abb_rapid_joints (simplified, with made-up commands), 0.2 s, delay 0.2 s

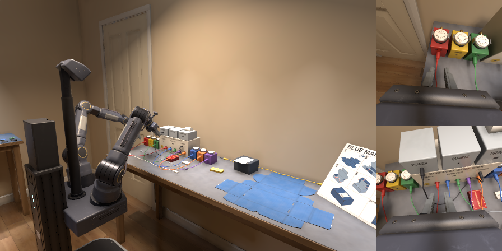R joints -29 49 18 64 -61 63 63, 624 67 167, 62 -3 -79, -6 -100 0, 23. L joints 23 28 21 86 -45 32 20, 636 329 96, 62 3 -78, 5 -100 0, 24. Torso joints 370. Base. Camera -456 -1138 560, 75 63 -20, 64 -77 1
T_ROB_R: MoveAbsJ [-29.1,48.6,17.8,63.8,-61.5,63.1,62.6], v10, fine, tool0;
T_ROB_R: g_MoveTo 23.5;
T_ROB_L: MoveAbsJ [22.8,27.9,21.3,86.0,-45.1,32.1,19.9], v10, fine, tool0;
T_ROB_L: g_MoveTo 24.5;
Set_torso [370.1];
Set_base [0.0,0.0,0.0];

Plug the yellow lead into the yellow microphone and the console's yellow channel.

T_ROB_R: MoveAbsJ [-25.2,34.6,17.9,76.0,-57.3,64.9,62.5], v300, fine, tool0;
T_ROB_L: MoveAbsJ [17.0,18.9,19.2,93.3,-45.8,37.5,29.9], v200, fine, tool0;
Set_base [-0.1,0.0,0.0];
